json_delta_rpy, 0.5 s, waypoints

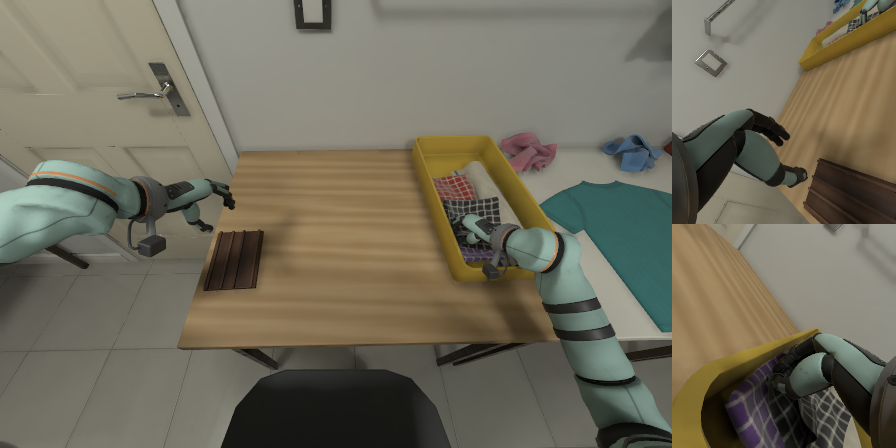R 481 -302 34, 26 10 -96, 90 35 27, 3, tips 12 33 103, 18 49 105, 3 49 105. L 431 224 182, 15 -8 -99, -85 50 -17, 44, tips 13 -11 105, 18 -67 105, 3 -68 105. Base. Head 0 46. Camera 142 0 549, 59 0 -81, 0 -100 0

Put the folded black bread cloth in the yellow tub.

{"right": {"position": {"x": -5.6, "y": -1.6, "z": 1.4}, "grip": 0.24, "thumb": {"thumb_x": 0.5, "thumb_y": -10.3, "thumb_z": 1.2}, "index": {"index_x": 0.0, "index_y": 6.9, "index_z": 0.0}, "middle": {"middle_x": -0.1, "middle_y": 6.9, "middle_z": 0.0}}, "left": {"position": {"x": 0.0, "y": -0.1, "z": 0.1}, "thumb": {"thumb_x": 0.1, "thumb_y": 0.3, "thumb_z": 0.0}, "index": {"index_x": -0.1, "index_y": 0.1, "index_z": 0.0}, "middle": {"middle_x": 0.0, "middle_y": -0.1, "middle_z": 0.0}}, "base": {"forward": -0.1, "left": -0.1, "turn_left": 0.0}}
